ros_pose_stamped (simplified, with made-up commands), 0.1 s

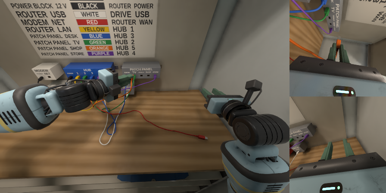R 530 -270 212, 98 0 -20, 0 -100 -1, 34. L 569 63 250, 73 -68 -13, 4 -16 99, 12. Base. Head 0 40. Camera 189 0 474, 76 0 -64, 0 -100 0
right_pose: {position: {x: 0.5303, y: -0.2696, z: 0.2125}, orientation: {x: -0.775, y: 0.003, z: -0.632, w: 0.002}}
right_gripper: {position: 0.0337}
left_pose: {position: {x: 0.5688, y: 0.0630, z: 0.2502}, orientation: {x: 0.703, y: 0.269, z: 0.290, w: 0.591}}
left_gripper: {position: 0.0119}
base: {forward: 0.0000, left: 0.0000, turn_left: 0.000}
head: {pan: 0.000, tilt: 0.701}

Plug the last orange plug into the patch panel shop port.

right_pose: {position: {x: 0.5303, y: -0.2696, z: 0.2124}, orientation: {x: -0.775, y: 0.003, z: -0.632, w: 0.002}}
left_pose: {position: {x: 0.5784, y: 0.0511, z: 0.2434}, orientation: {x: 0.692, y: 0.268, z: 0.285, w: 0.606}}
left_gripper: {position: 0.0000}
base: {forward: 0.0002, left: -0.0001, turn_left: 0.000}
